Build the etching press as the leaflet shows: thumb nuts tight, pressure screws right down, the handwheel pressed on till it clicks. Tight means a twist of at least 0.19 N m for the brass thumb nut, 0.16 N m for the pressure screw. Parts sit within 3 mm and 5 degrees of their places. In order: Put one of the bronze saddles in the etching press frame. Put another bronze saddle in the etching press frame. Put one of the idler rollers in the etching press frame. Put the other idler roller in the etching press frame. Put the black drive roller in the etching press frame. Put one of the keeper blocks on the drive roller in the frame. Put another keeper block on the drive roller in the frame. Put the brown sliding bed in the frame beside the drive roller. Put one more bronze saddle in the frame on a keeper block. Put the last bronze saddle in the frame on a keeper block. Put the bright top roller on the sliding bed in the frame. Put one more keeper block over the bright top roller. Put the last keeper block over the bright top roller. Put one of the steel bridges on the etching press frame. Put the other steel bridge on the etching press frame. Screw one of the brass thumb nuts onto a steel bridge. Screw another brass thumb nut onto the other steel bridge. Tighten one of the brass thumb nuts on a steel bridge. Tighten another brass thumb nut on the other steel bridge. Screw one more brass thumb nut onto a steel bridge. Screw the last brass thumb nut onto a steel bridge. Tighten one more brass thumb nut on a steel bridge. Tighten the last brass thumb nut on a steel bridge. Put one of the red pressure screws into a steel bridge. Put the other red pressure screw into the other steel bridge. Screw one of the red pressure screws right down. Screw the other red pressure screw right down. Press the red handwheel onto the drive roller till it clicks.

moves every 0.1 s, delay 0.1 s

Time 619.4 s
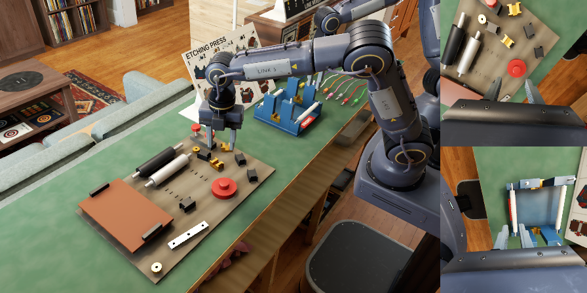C539 R586650520500600500422500563022e659563531 L502650432500600501598500481050e576570413

L499499495
hold
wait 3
R502499501
L502498501
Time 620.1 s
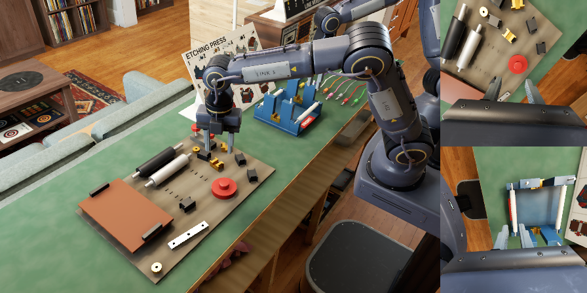C539 R586650520500600500422500563022e659563531 L502650431500600500598500482050e575570413

hold
hold
hold
B499502498
B497509491
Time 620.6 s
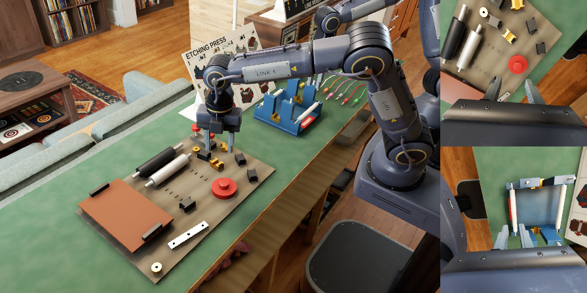C539 R587650520500600500423500563022e659563530 L502650431500600500598500482050e575570413

B493520482
B490531472
B487540464
B485549456
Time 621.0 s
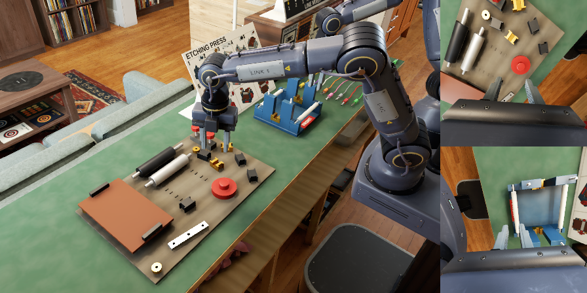C539 R587650516500600500427500568022e660563519 L497650432500600500597500476050e567570408

B483556449
B482560445
B481564442
B481564442
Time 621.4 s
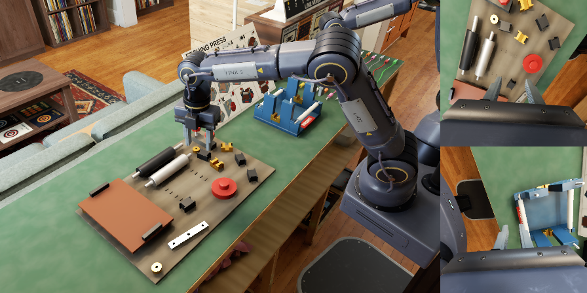C539 R586650505500600500438500578022e659563496 L484650436500600500592500461050e550570402

B482564442
B482562443
B483557448
B484550455
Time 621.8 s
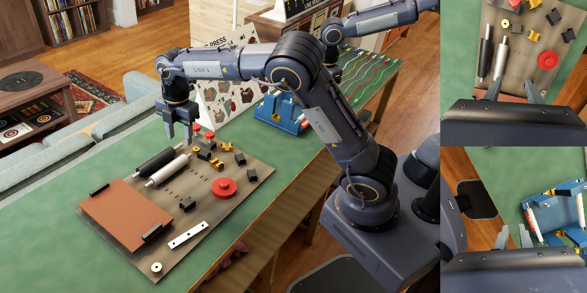C539 R583650493500600500452500588022e654563473 L471650443501600500584500446050e530570398

B487543461
B489533469
B492523479
R503500500 B496513488
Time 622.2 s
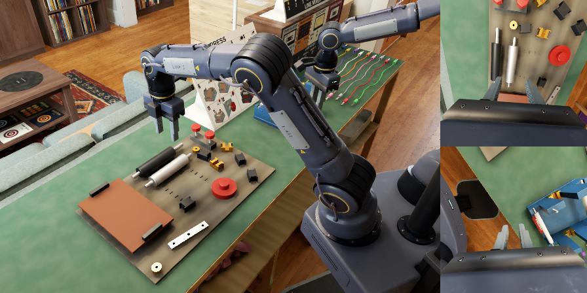C539 R580650486500600500462500592022e650563460 L464650448501600500578500437050e519570397

hold
hold
hold
hold
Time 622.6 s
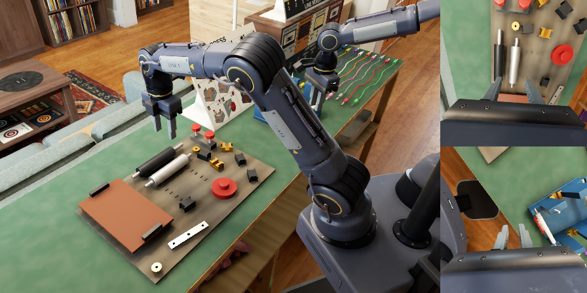C539 R581651486500600500463500593022e649563460 L463650449500600500577500436050e518570397

hold
hold
hold
L492507507500500500493
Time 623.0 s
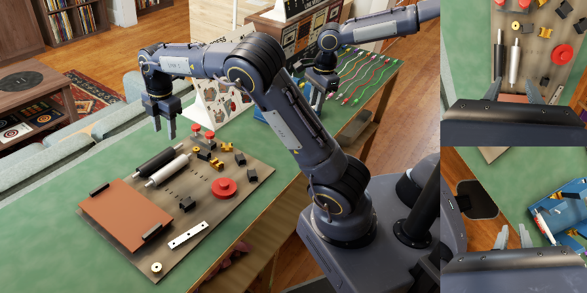C539 R580650485500600500463500593022e649563460 L463650449500600500577500436050e518570397

L482518514
L477531519500501500500
L477537519500501501500
L485536513
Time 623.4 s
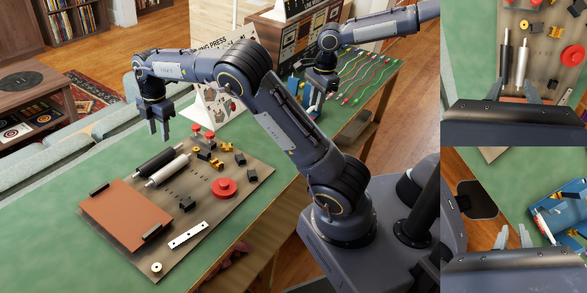C539 R580650485500600500463500593022e649563460 L455660455501600500577499436043e510580406

L493530505
L498516501
hold
L502499500
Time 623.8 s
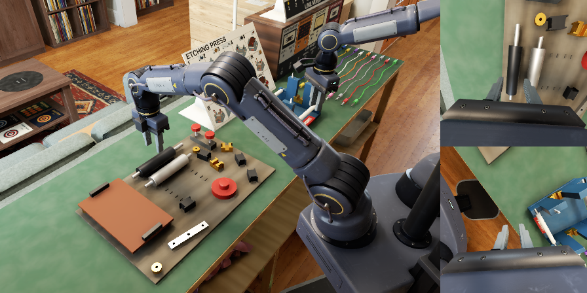C539 R580650485500600500463500593022e649563459 L451671458500600500577500436043e507584409

L502499499
L501501499
L501510499
L502519500
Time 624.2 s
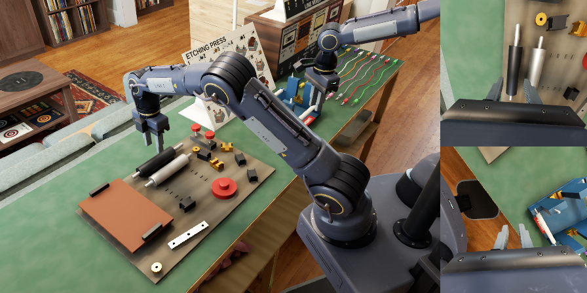C539 R580650485500600500463500593022e649563460 L451671458500600500577500436043e506585409

L502522500500501500500
L502519500
L502517499
L501516499
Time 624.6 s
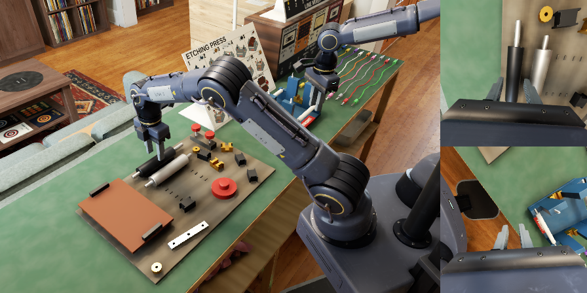C539 R580650485500600500463500593022e649563460 L452681458500600500576500435043e504588410

L501515499
L501513500
L501508500
hold
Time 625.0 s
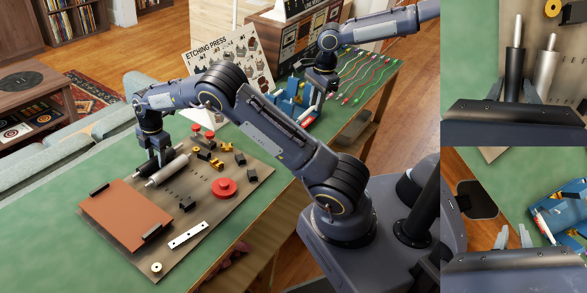C539 R580650485500600500463500593022e649563459 L452687458500600500576500435043e503591411

hold
L502498499500500500460
L502499499500500500460
L501499499500500500460
hold
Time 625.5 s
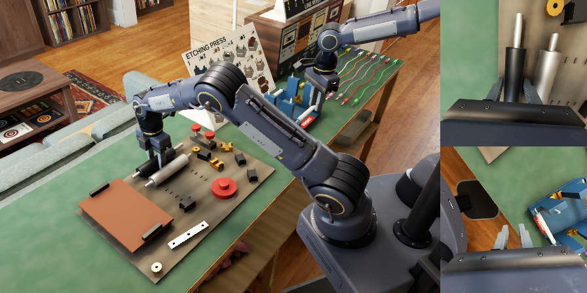C539 R580650485500600500463500593022e649563459 L452687458500600500576500435035e503591411

L501499499500500500490
L501499499500500500490
L501499499500500500490
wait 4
R514499504 L501486499
R527499509 L501472499
R541499513 L501456501501500501500
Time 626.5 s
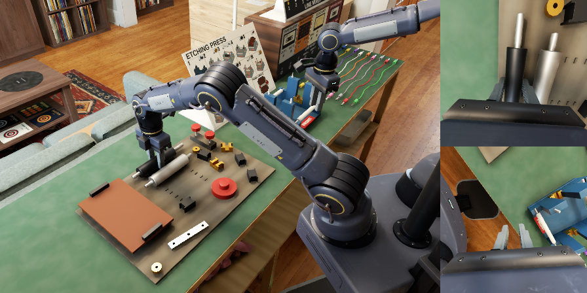C539 R583650487500600500463500593022e653562459 L452685457501600499576499435035e504589410

R547499516 L502448501
R549499517 L502443500
R550499517 L503441501
R551499518 L510444503500501500500
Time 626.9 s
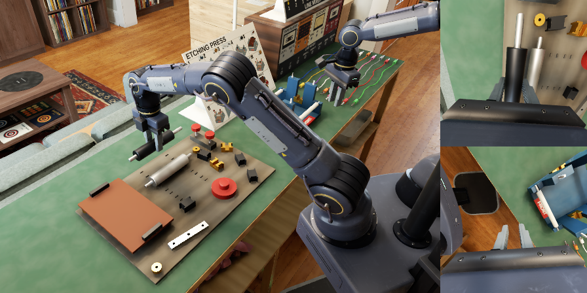C539 R603650494499600500463500593022e667560456 L452664458500600500576500435035e509581407

R550500518 L521452507500502500500
R551500518 L536469512500503500500
R548499516 L548487517500505500500
R540499513 L554496519500506500500
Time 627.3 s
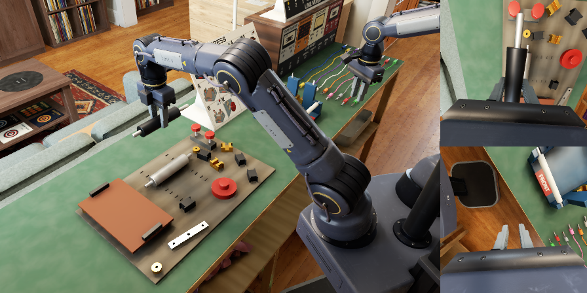C539 R624650502499600500463500593022e677559452 L463648462500600500574500432035e517573405

R530500510 L555497520500506500500
R518500505 L555497519500506500500
L554497519500505500500
L554497519501505500500
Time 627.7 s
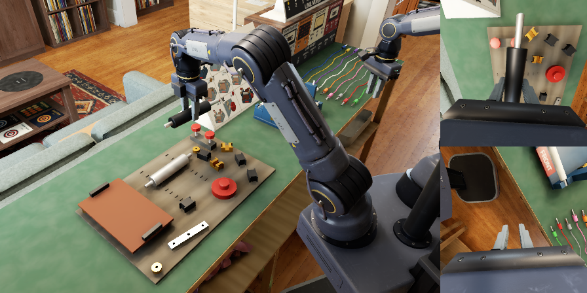C539 R634650505499600500463500593022e680559450 L486648470499600499567500426035e524568405

L553496519501506499500
L555497519500506499500
L555497519500506500500
L553497518500506500500
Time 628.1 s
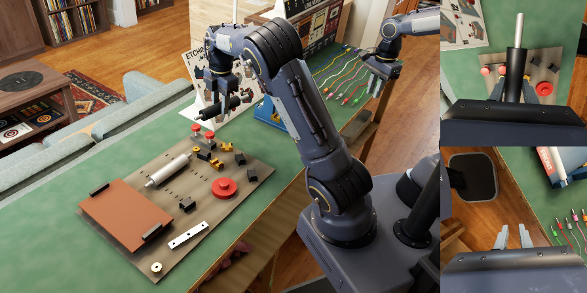C539 R634650505500600500463500593022e680559450 L509648479500600500561500421035e529565407

L555497519500506500500
L555497519500505500500
L553497519500505500500
L554497519500506499500
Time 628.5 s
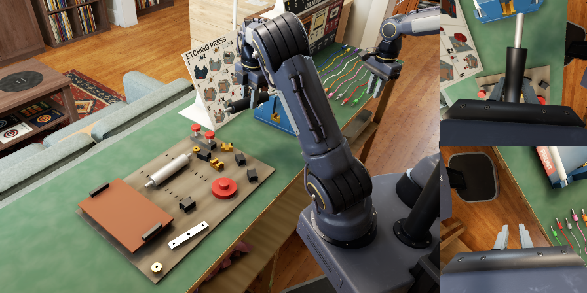C539 R634650505500600500463500593022e680559450 L532648488499600500555500416035e533565414

L553497518500506499500
L555497519501506500500
L553497519501506500500
L554497519500506500500
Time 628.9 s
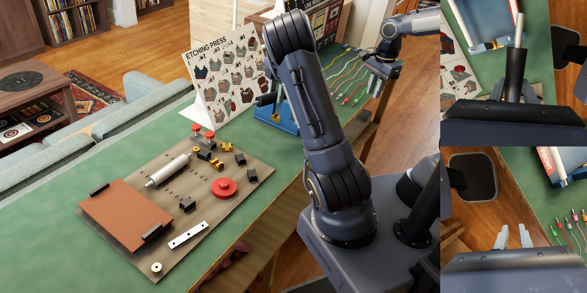C539 R634650505500600500463500593022e680559450 L555648496499600500547500412035e540567424

L554497518500505500500
L555497519501505499500
L551497518501506499500
R500499499 L544498515500505500500
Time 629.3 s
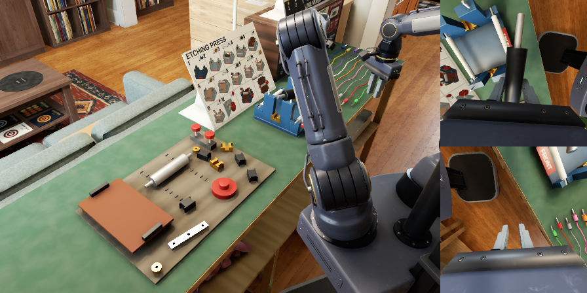C539 R634650505500600500463500593022e680559450 L578648505500600500540500408035e550571436

L533498511500503500500
L517497505
hold
hold
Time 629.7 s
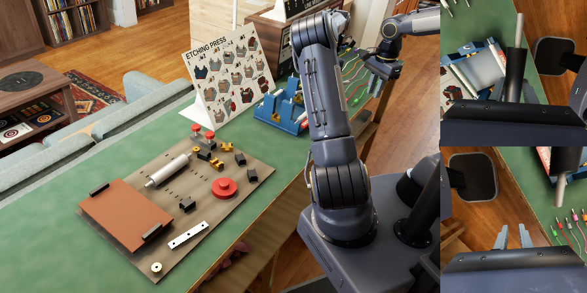C539 R635650505500600500463500593022e680559450 L590648509500600500536500407035e556574440

L499497499500501500500
hold
hold
L499498498
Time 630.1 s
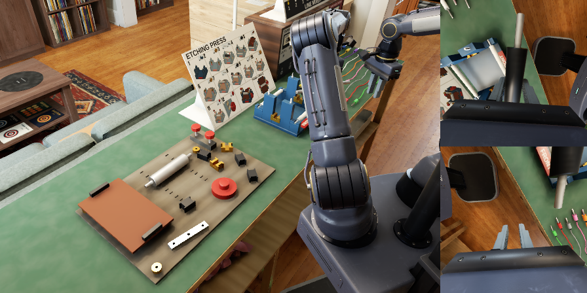C539 R634650505500600500463500593022e680559450 L590648509500600500535500406035e556574440

hold
R499499499
R498499498
R498499498
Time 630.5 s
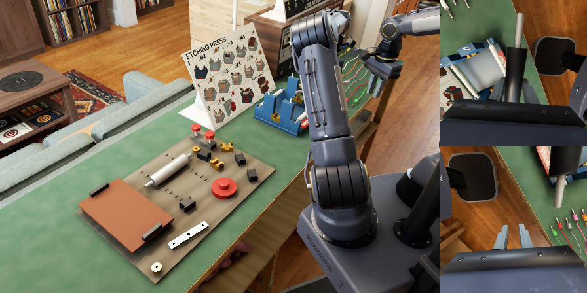C539 R634650505500600500463500593022e680559450 L590648509500600500535500406035e556574440

hold
hold
B501497503
B504489513
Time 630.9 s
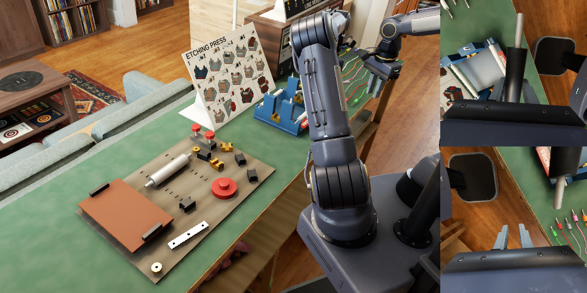C539 R634650505500600500463500593022e680559450 L590648509500600500535500406035e556574440

B509478527
B515467541
B520456554
B523449563
